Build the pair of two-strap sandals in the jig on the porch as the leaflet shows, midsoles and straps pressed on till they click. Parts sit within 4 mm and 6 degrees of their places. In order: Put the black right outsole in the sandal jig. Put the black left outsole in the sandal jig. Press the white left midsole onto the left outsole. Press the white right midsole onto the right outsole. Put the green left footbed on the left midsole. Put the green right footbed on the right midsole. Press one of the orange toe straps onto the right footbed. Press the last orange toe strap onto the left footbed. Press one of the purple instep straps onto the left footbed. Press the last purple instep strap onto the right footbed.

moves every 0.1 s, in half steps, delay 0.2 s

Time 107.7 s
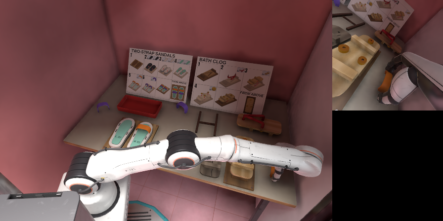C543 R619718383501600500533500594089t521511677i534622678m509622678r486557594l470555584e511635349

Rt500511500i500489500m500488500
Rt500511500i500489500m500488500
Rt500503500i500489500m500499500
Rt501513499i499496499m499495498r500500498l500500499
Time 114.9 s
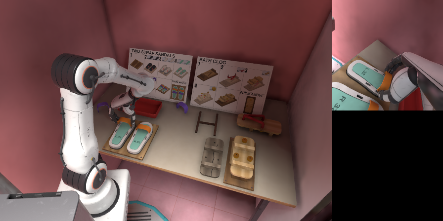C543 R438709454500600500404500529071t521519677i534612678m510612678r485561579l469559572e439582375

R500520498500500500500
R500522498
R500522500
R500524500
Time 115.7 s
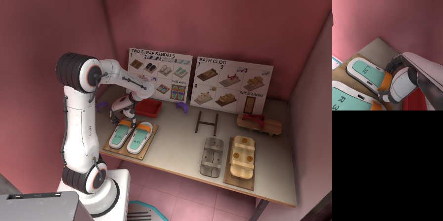C543 R438713454499600501405499530072t522518677i535611678m510611676r485561579l469559572e440582378

R502520498
R502510498
R500502498
R500496500
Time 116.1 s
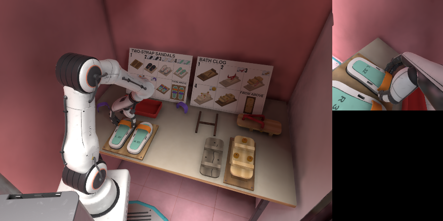C543 R438713454500600501404500530072t522518677i535611678m510611677r485561579l469559572e440583378

hold
hold
hold
Rt501523497i499489499m499489498
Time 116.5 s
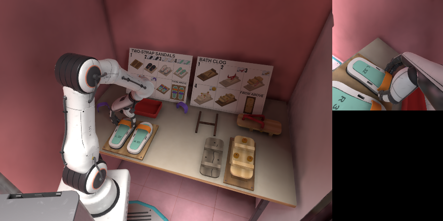C543 R438713454500600500405500530071t522518677i534612678m510611677r485561579l469559572e440582377

R500504498t500499500i500499500m500499500
R502504498i500501500m500501500
Rt500499500i500502500m500502500
Rt500499500i500502500m500503500
R502502498t500498500i500503500m500503500
Rt500493500i500507500m500508500r500497504l501498503
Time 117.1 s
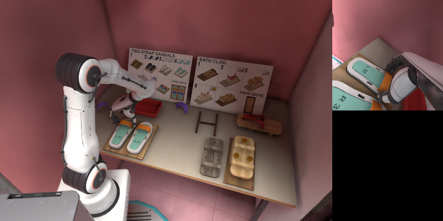C543 R439713454500600500405500530077t522515677i534614678m509614677r485561579l469559572e440582377

R502502498t500495500i499507500r501496505l500498504
Rt500497500r500497509l501497508
Rt500501500r500499506l500499505
Rl501500505
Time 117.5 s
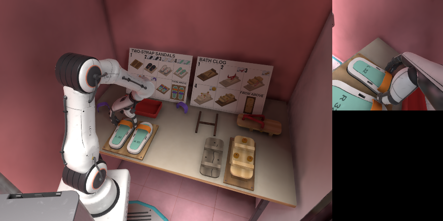C543 R439713454500600500405500530090t522510677i534621678m509621677r486557585l469557577e440582377

Rr500500503l501500502
Rr500500503l501500502
Rr500500503l500500502
R502498500r500500503l500500502
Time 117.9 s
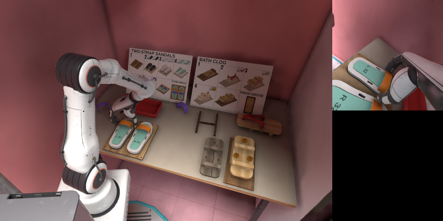C543 R439713454500600500405500530089t522511677i534621678m509621677r486557590l469556582e440582377

R502480500
R498460502l501499501
R484450514500494500500r500500501l501499501
R467450532500484500500
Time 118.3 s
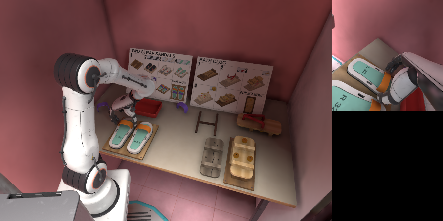C543 R439708454500600500405500530089t522511677i534621678m509621677r486557593l469556584e439581375

R448466553500476500500
R436488565498470500500
R427498572498468502500
R429500572500468502500
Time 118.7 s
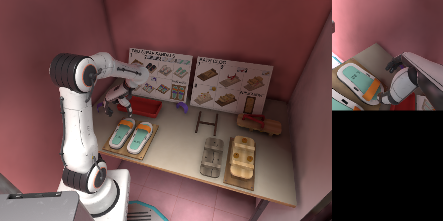C543 R428700465501600500401501513089t522511677i534622678m509621677r486557594l470555585e437583381

R429502572502468502500
R429504570502468502500
R429504570502468502500
R429506572502468502500
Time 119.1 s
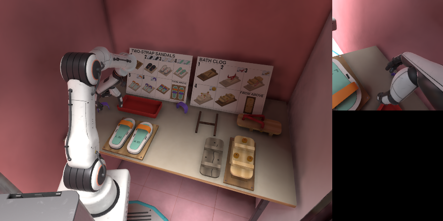C543 R413700481501600499401501488089t522511677i534622678m509621677r486557594l470555585e433592398

R436512563504472503500
R448516549504478503500
R469520530502486500500
R488520512
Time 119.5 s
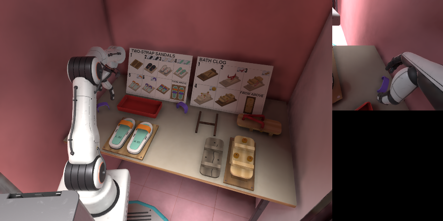C543 R399701495500600500406500467089t522511677i534622678m509621677r486557594l470555585e428605413

R497514504
hold
R502500498502500502500
hold
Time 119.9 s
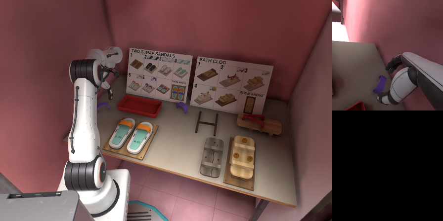C543 R397704497500600500407500464089t522511677i533622678m509621677r486557594l470555585e427607416

R500502498
R500506498
R500518498
R500534498
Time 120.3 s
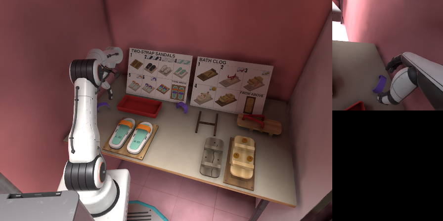C543 R397705497499600500407500464089t522511677i533622678m509621677r486557594l470555585e427607416

R500542498
R500540498
R500532498
R500522498
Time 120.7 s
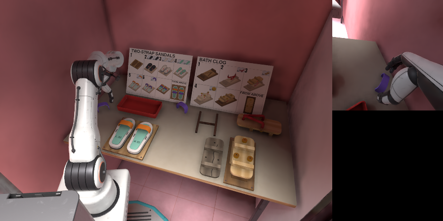C543 R397712497499600500407499464089t522511677i533622678m509621677r486557594l470555585e427610418

R500512500
hold
hold
hold
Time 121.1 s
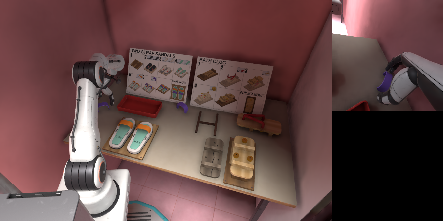C543 R397716497499600500407499464089t522511677i533622678m509621677r486557594l470555585e427611419

hold
R500500498500500498500t500502500i500498500m500497501
Rt500508500i500493500m500492501
Rt500511500i500489500m500488500
Rt499511500i500489500m500488500
Rt499510500i500488500m500487500
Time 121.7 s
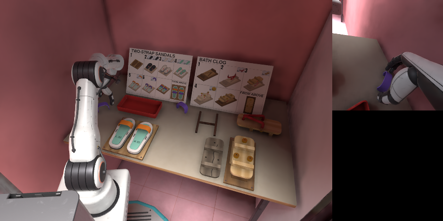C543 R397715497500600500407500464084t522513677i533619678m509618678r486557594l470555585e427611418

Rt500498500i500494500m499500500
Rt501514498i499495499m499494498r500500498l500500498
Rt503532494i499489498m499488496r500500496l501500496
Rt504544489i498483496m500482494r500500496
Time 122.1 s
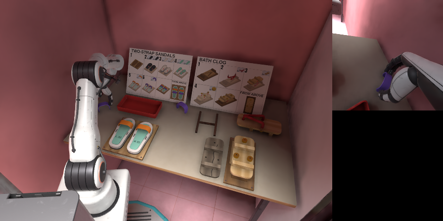C543 R397715497500600501407500464066t521520677i534608679m509607679r486557594l470555585e427611418

Rt503541490i498481496m500481494r500500496l501501496
Rt503543489i498477495m499477493r500500496l501501496
Rr500501496
Rt503543489r500501496l500501497
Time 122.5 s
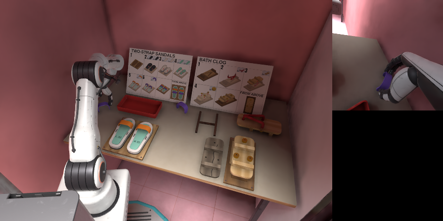C543 R397715497500600501407500464063t522524676i533608678m509608678r486557589l470556580e427611418

Rr500501496l500501497
R502494498
R505486495500502500500r500501496l500501497
R513478478500506500500
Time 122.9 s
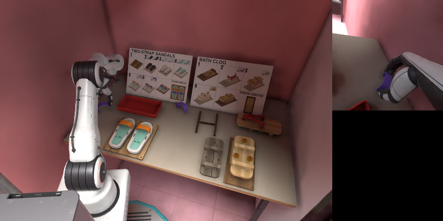C543 R397715497500600501407500464063t522523677i533608678m508607678r486557585l470557576e427611418

R524472459500512500500
R539466439500520500500r499502498l500501499
R552464425500526502500
R557462417500528502500
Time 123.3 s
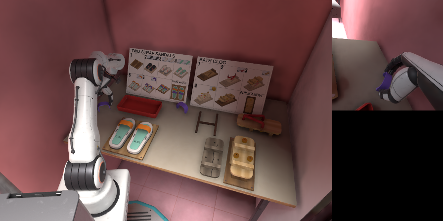C543 R401710490500600501404500471063t522523677i533608678m508607678r486558581l469558573e429600409

R559462418498528500500
R556466419498528500500t502544489r500502499
R558468420498528500500
R559470418498528500500
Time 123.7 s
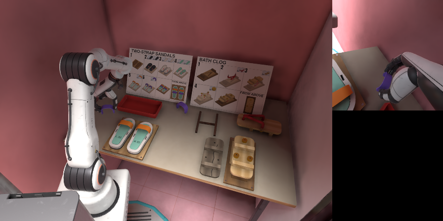C543 R413702473499600502400500492063t522523677i533608678m508607678r486560580l469559573e434586388

R556476419496528499500
R559484418496528497500
R558494420496528497500
R543522440496520499500
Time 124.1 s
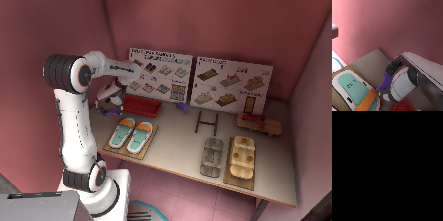C543 R424696457499600502401499512063t521523677i533608678m508607678r486561579l469559572e434580372

R528546464496512499500
R514550484496506497500
R505536495
R500520500
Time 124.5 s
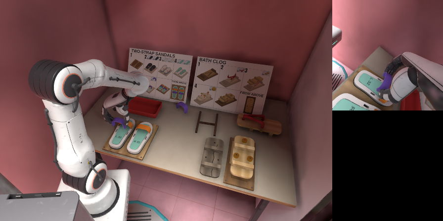C543 R434701443499600501404499529063t521523677i533608678m508607678r486561579l469559572e434578362

hold
hold
hold
R500508498
